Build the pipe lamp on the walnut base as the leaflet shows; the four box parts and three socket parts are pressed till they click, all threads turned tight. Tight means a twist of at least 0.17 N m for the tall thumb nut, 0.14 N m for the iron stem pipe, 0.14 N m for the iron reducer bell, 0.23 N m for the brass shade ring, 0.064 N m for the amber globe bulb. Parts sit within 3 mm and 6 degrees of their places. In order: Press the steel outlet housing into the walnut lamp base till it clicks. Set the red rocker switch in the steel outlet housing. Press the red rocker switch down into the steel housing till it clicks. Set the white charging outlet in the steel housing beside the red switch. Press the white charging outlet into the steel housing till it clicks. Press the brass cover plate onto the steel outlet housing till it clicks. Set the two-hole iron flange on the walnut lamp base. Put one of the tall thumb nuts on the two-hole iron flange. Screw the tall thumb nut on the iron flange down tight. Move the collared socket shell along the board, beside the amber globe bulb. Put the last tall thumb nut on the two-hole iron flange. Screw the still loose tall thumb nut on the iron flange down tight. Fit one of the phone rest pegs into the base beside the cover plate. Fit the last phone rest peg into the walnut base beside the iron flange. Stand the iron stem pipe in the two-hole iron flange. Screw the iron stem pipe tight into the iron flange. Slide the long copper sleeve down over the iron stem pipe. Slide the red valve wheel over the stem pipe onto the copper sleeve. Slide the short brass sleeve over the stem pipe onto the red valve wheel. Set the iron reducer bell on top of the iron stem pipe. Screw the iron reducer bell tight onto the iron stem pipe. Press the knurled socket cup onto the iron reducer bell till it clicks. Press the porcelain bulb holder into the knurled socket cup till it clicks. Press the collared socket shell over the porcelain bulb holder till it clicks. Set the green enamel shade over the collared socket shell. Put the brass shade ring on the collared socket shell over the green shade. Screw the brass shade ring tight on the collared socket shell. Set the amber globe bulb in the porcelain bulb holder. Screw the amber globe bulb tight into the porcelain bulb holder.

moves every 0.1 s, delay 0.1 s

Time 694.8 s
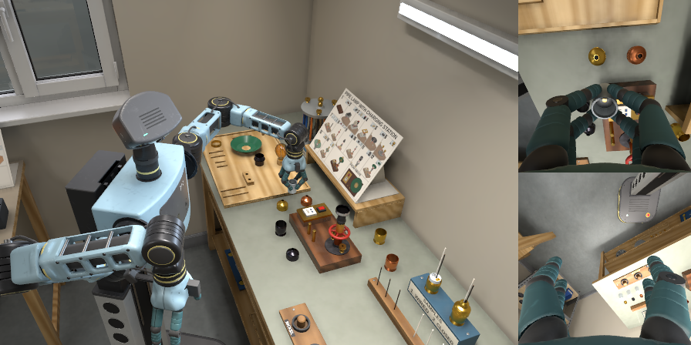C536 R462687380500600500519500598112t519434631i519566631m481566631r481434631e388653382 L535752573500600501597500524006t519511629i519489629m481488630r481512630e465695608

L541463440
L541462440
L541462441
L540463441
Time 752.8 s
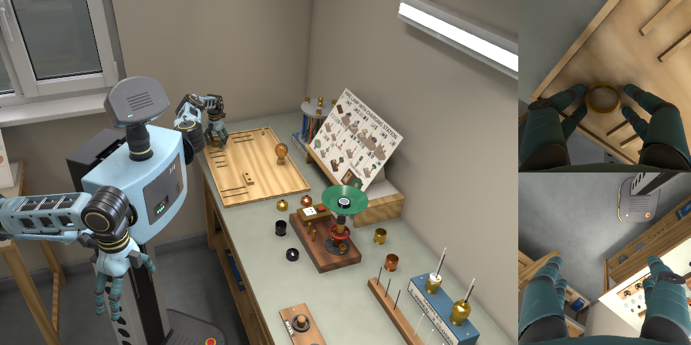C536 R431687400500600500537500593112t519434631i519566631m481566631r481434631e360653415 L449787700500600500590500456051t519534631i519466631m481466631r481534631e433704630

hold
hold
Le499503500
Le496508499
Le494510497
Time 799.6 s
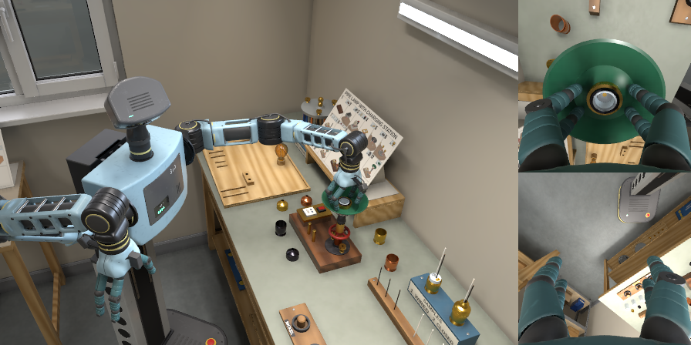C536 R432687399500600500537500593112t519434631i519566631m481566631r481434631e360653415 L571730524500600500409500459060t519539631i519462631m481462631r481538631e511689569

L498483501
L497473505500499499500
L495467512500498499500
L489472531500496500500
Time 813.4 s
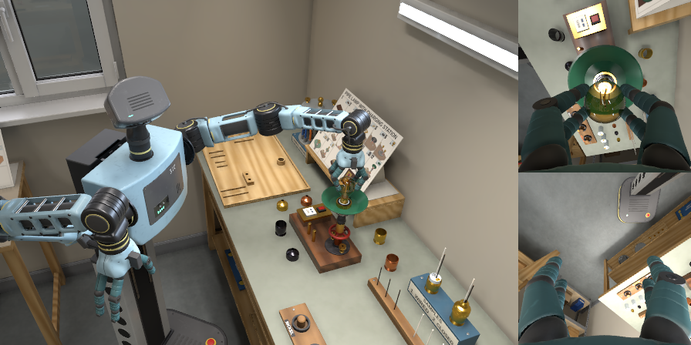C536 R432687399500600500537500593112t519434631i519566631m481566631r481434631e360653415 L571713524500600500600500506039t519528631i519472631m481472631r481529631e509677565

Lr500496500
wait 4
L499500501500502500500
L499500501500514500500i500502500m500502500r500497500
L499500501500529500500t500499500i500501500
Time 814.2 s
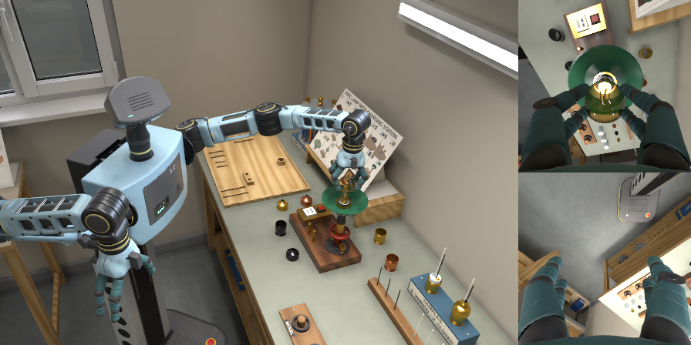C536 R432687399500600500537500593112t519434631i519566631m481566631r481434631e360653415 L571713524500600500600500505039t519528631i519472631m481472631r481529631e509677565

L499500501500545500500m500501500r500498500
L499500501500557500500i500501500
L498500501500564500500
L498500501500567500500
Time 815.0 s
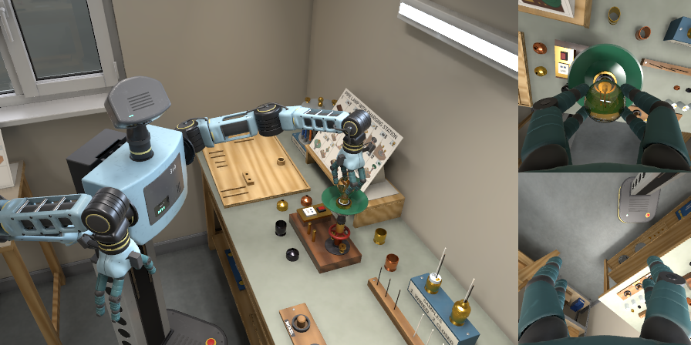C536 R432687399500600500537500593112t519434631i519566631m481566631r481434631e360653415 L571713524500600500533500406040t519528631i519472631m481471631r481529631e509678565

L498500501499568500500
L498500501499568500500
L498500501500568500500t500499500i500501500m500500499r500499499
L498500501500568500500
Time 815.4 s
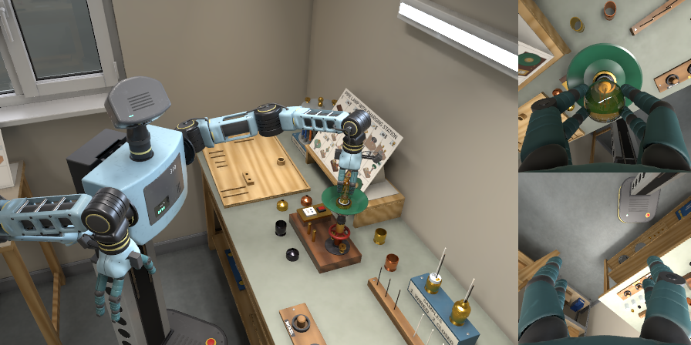C536 R432687399500600500537500593112t519434631i519566631m481566631r481434631e359653415 L571713524500600500457500410042t518529631i519471630m481471631r481529631e509678565

L499500501500568500500
L499500502500568500500
L499500502500567500500m500501500
L499500502500566500500
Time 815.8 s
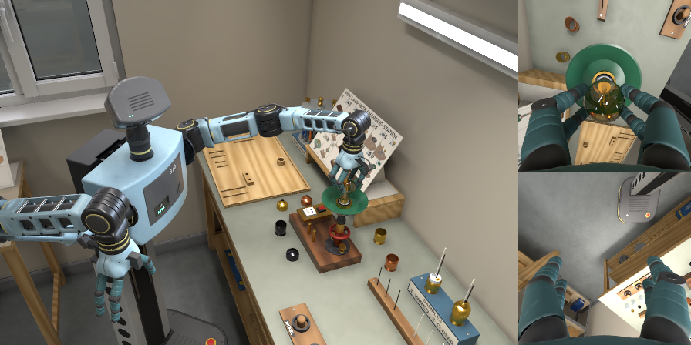C536 R432687399500600500537500593112t519434631i519566631m481566631r481434631e359653415 L571713524500600500406500466041t518528631i519471631m481471630r481529631e510678565

L499500501499557500500
L499500501499545500500
L498500501500528500500
L498500501500514500500
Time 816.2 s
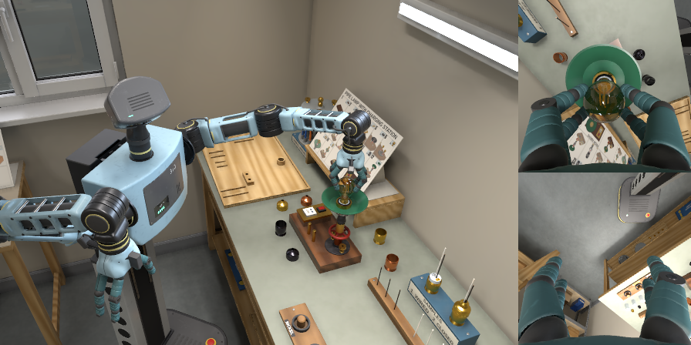C536 R432687399500600500537500593112t519434631i519566631m481566631r481434631e360653415 L571713524500600500403500523041t518528631i519471631m481471631r481529631e510678565

hold
hold
hold
Li500501500
L499499501500497500500
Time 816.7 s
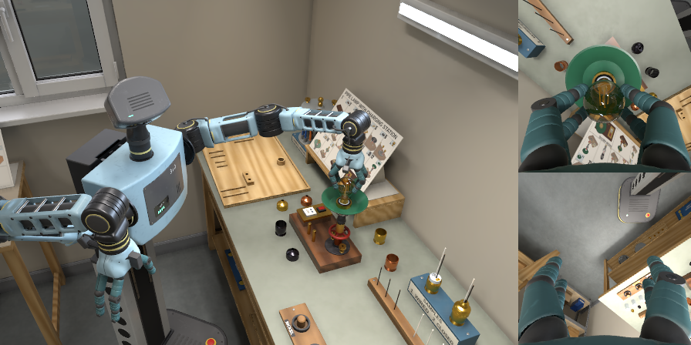C536 R432687399500600500537500593112t519434631i519566631m481566631r481434631e360653415 L571713524500600500406500535041t518528631i519471631m481471631r481529631e510679565

L499499501500490500500t500501500i500499500m500499500r500501500
L499500501500481500500t500504500i500497500m500496500r500504500
L499500501500467500500t500505500i500495500m500495500r500505500
L498500501500454500500i500496500
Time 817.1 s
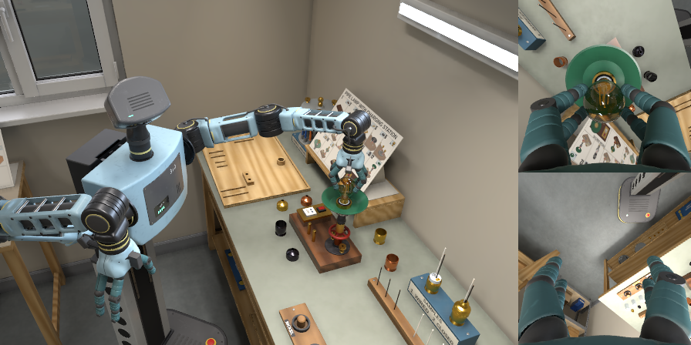C536 R432687399500600500537500593112t519434631i519566631m481566631r481434631e360653415 L571713524500600500403500522045t518530631i519469631m481469631r481530631e510678565

L498500501500443500500m500499500r500502500
L499500501500435500500t500501500i500499500
L499500501500431500500t500501500
L499499501500429500500
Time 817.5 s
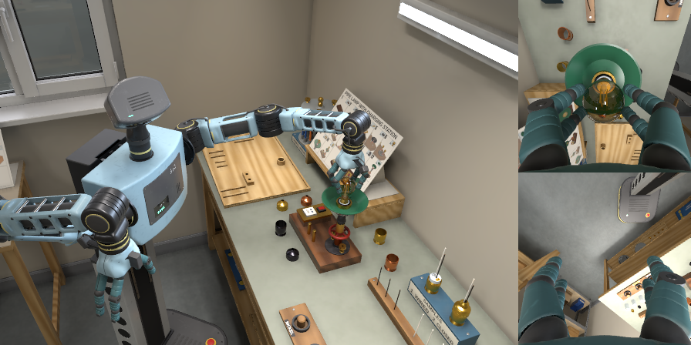C536 R432687399500600500537500593112t519434631i519566631m481566631r481434631e360653415 L571713524500600500409500459051t518533631i519466631m481467631r481533631e510679565

L499499501500428500500
L499499501500428499500m500500501
L499500501500428499500
L499500501500428500500e499496499
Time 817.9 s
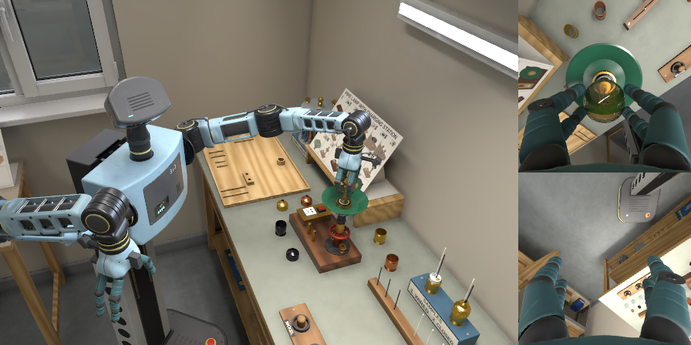C536 R432687399500600500537500593112t519434631i519566631m481566631r481434631e360653415 L571713524500600500478500402051t518534631i519466631m481467631r481533631e510679565

L499500501500428500500r500501501
L499499501500428500500
L498500501500429500500
L498500502500429500500
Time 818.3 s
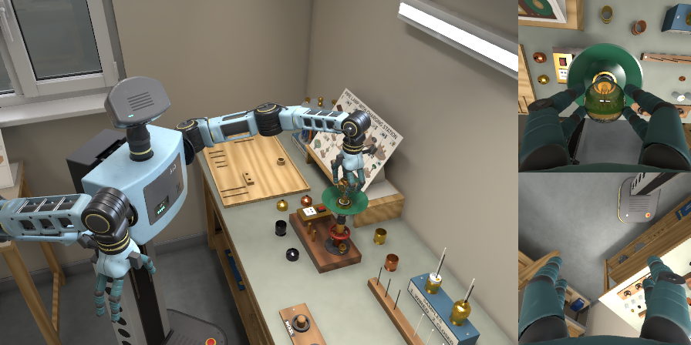C536 R432687399500600500537500593112t519434631i519566631m481566631r481434631e360653415 L571713524500600500548500412051t518534631i519466631m481467632r481534631e509678565

L499500502500428500500
L499499502500428500500
L499499501500428500500
L499500501500428500500
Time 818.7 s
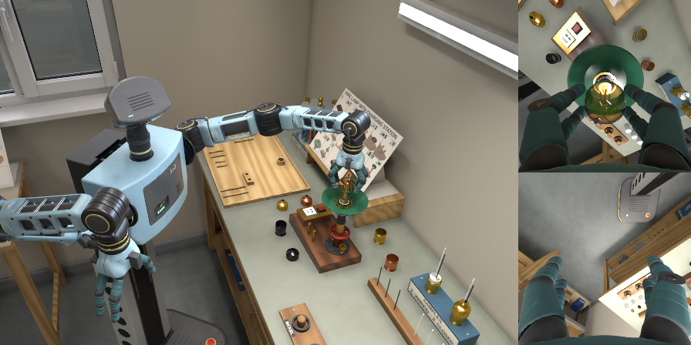C536 R432687399500600500537500593112t519434631i519566631m481566631r481434631e360653415 L571713524500600500599500485051t518534631i519466631m481467632r481534631e509677565

L499500501500428500500
L499500501500428500500
L498500501500429500500
L498499501500429500500
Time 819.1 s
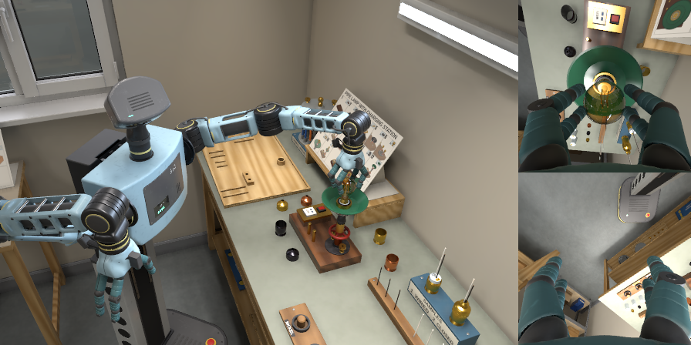C536 R432687399500600500537500593112t519434631i519566631m481566631r481434631e360653415 L571713524500600500578500563051t518534631i519466631m481467632r481534631e509677565

L498499501500428500500
L499499501500428500500
L499500501500428500500
L499500501499430500500
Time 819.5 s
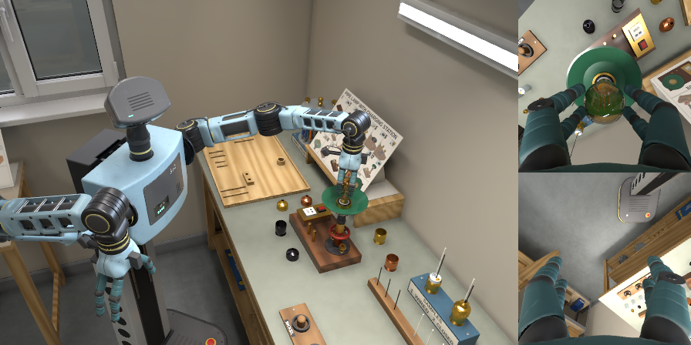C536 R432687399500600500537500593112t519434631i519566631m481566631r481434631e360653415 L571713524500600500517500598051t518534631i519466631m481467632r481534631e509677565

L499500501499440500500
L499500501500453500500
L499500501500471500500
hold
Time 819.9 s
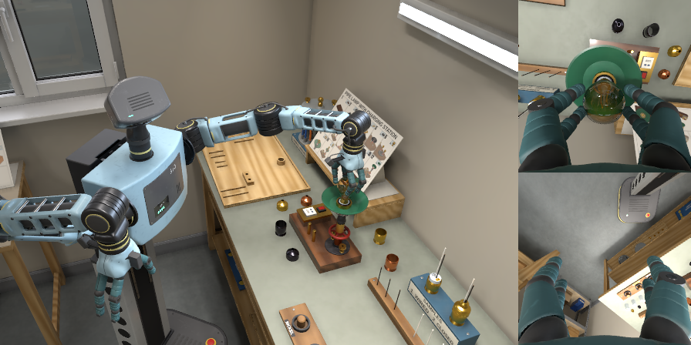C536 R432687399500600500537500593112t519434631i519566631m481566631r481434631e360653415 L571714524500600500450500587051t518534631i519466631m481467632r481534631e509677565

hold
hold
hold
L498499501500505500500t500495500i500505501m500505500r500495500
L498499501500511500500
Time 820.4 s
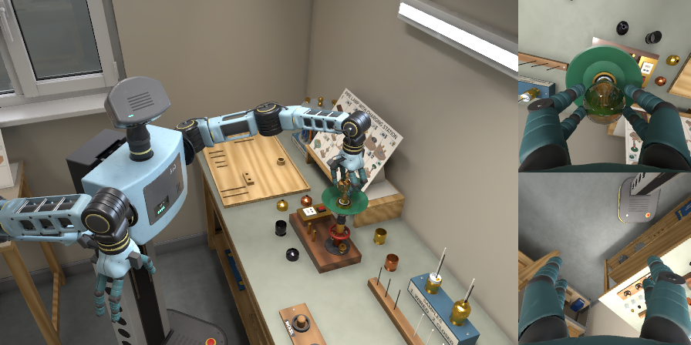C536 R432687399500600500537500593112t519434631i519566631m481566631r481434631e360653415 L571714524500600500447500585051t518534631i519466631m481467632r481534631e509677565

L498499501500525500500t500495500i500505500m500505499r500495499
L499500501500539500500t500498500i500502500m500502500r500498500
L499500501500554500500i500501499m500503499r500498499
L499500501500564500500
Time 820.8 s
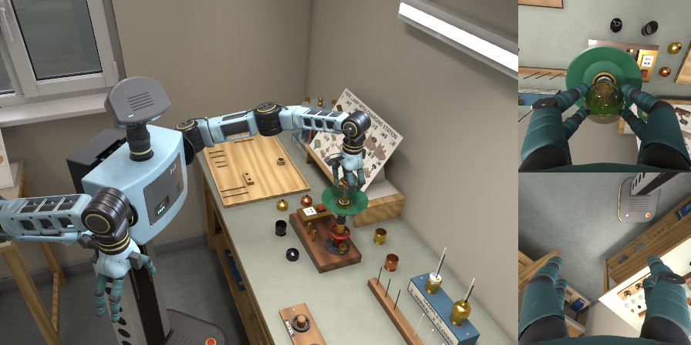C536 R432687399500600500537500593112t519434631i519566631m481566631r481434631e360653415 L571714524500600500475500597042t518529631i519471631m481470631r481529631e509677565

L498500501500570500500
L498500501500573500500m500502500
L499500501500573500500m500501500
L499500501500573500500
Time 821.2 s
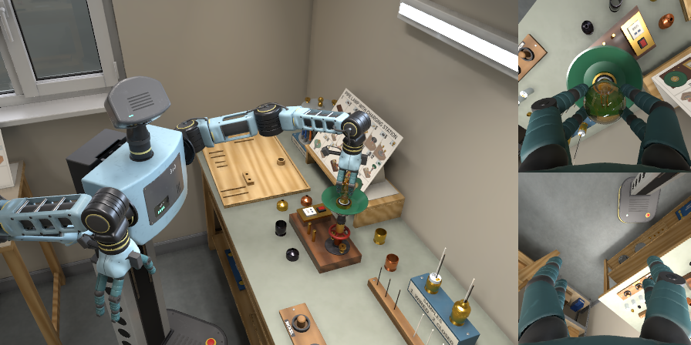C536 R432687399500600500537500593112t519434631i519566631m481566631r481434631e360653415 L571714524500600500551500586042t519529631i519471631m481471631r481529631e509678565

L499500501500573500500
L498499501500574500500
L498499501500574500500
L498500501500574500500
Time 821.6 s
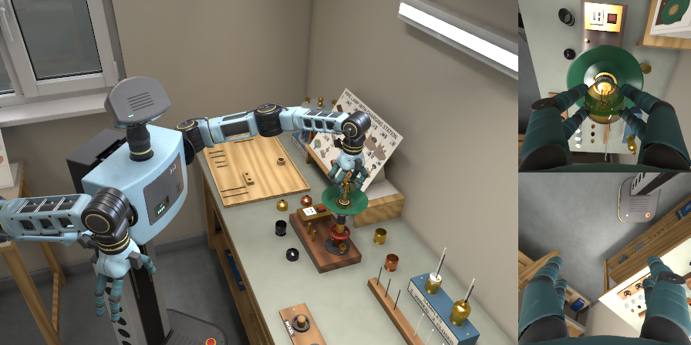C536 R432687399500600500537500593112t519434631i519566631m481566631r481434631e360653415 L571714524500600500598500519042t519529631i519471631m481471631r481529631e509678565

L499500501499574500500
L499500501499573500500
L499499502500573500500
L498499501500573499500
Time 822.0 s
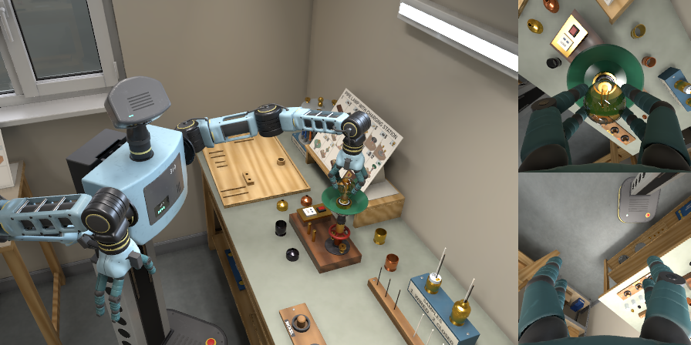C536 R432687399500600500537500593112t519434631i519566631m481566631r481434631e359653415 L571714524500600500580500440042t519529631i519471631m481471631r481529631e510679565

L498499501500574499500
L498500501500574500500
L499500502500574500500
L499500501500573500500
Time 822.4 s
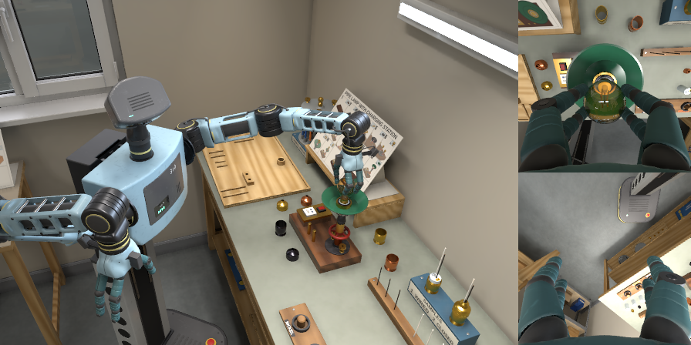C536 R432687399500600500537500593112t519434631i519566631m481566631r481434631e360653415 L571714524500600500518500402042t519529631i519471631m481471631r481529631e510679566

L499499501500573500500
L498499501500573500500
L498500501500574500500
L499500501500574500500i500501500
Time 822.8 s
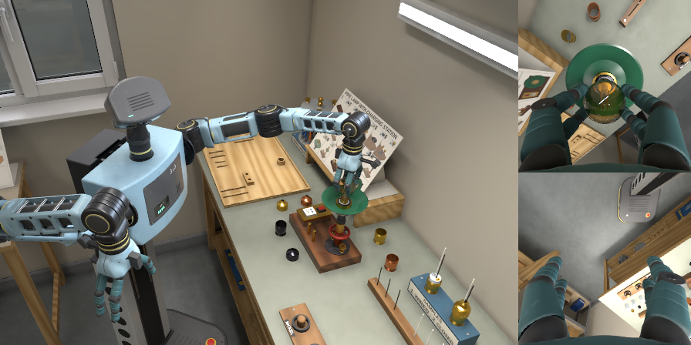C536 R432687399500600500537500593112t519434631i519566631m481566631r481434631e360653415 L571714524500600500431500427042t519529631i519471631m481471631r481529631e510679566

L499500501500574500500
L499499501500571500500
L498499501500561500500
L498499501500547500500
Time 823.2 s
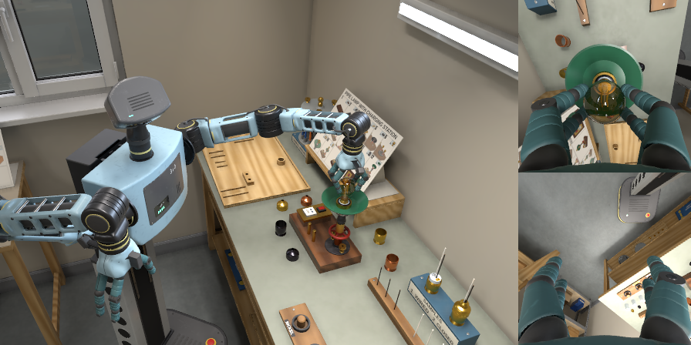C536 R432687399500600500537500593112t519434631i519566631m481566631r481434631e360653415 L571714524500600500400500502042t519529631i519471631m481471631r481529631e510679565

L499500502500529500500
hold
L499499501500505500500
L498499501
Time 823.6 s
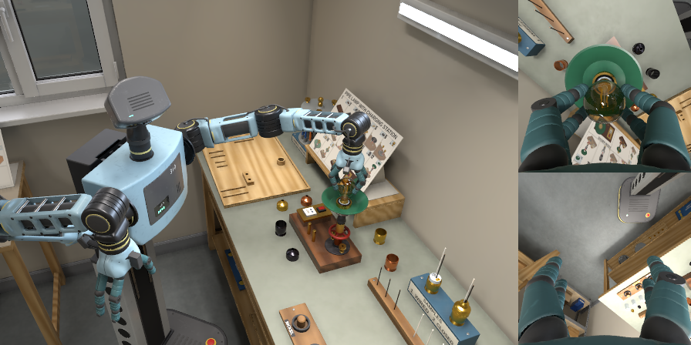C536 R432687399500600500537500593112t519434631i519566631m481566631r481434631e360653415 L571714524500600500406500534042t519529631i519471631m481471631r481529631e510679566

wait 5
L498499501
hold
hold
L498499501500499500500r500500501
L498499501500497500500i500501500m500501500r500500501
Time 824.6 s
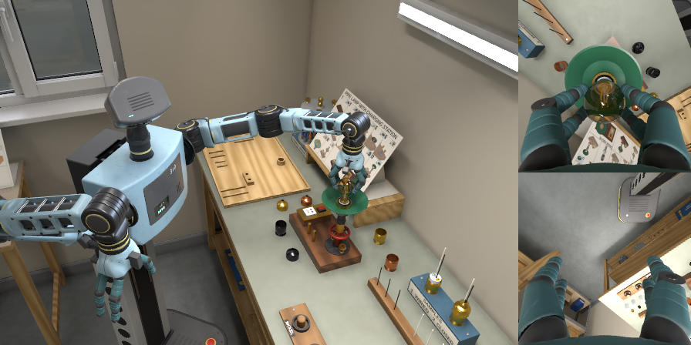C536 R432687399500600500537500593112t519434631i519566631m481566631r481434631e359653415 L571714524500600500406500535042t519529631i519471631m481470631r481529631e510679566

L498499501500490500500t500501500i500499500m500499500r500501500
L499499501500481500500t500504500i500496500m500497500r500503499
L499499501500467500500t500505500m500496500r500504499
L499499501500455500500
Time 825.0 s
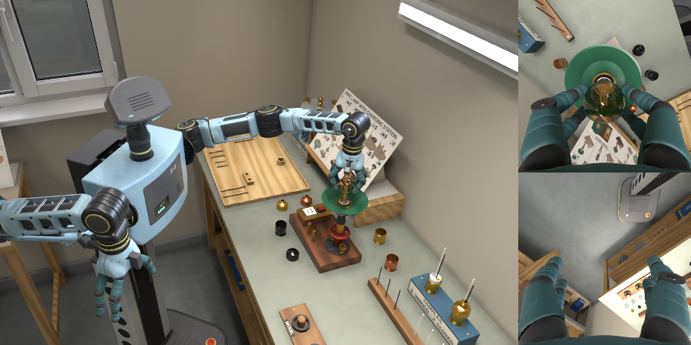C536 R432687399500600500537500593112t519434631i519566631m481566631r481434631e359653415 L571714524500600500404500526044t519530631i519470631m481469631r481530631e510679566

L499500501500443500500r500502500e499496498
L499500501500435500500
L499500501500431500500
L498499501500429500500
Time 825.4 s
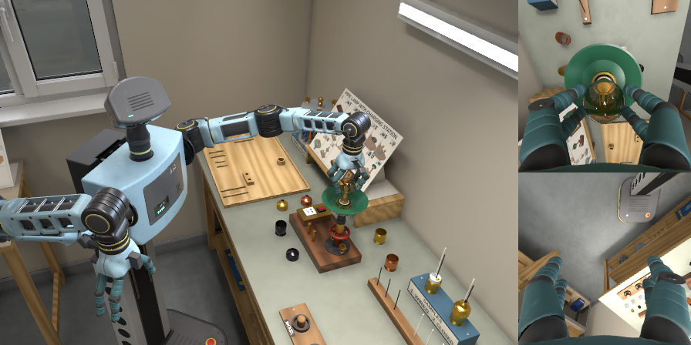C536 R432687399500600500537500593112t519434631i519566631m481566631r481434631e360653415 L571714524500600500409500459051t519534631i519467631m481466631r481533630e510678565

L498499501500429500500r500501501
L498499501500428500500
L499499501500428499500
L499500501500428499500
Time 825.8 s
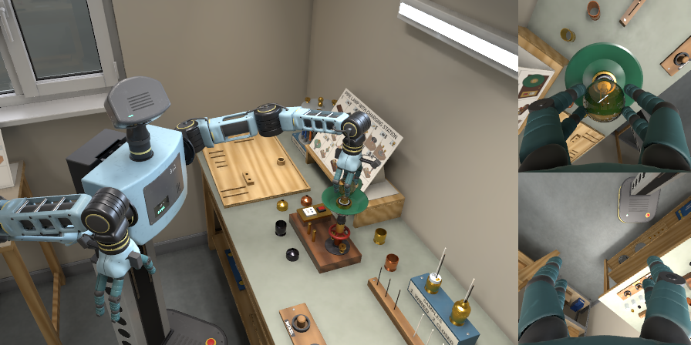C536 R432687399500600500537500593112t519434631i519566631m481566631r481434631e360653415 L571714524500600500467500405051t519534631i519467631m481466631r481534631e509678565

L499500501500428500500
L499500501500428500500
L499500501500428500500
L499499501500429500500
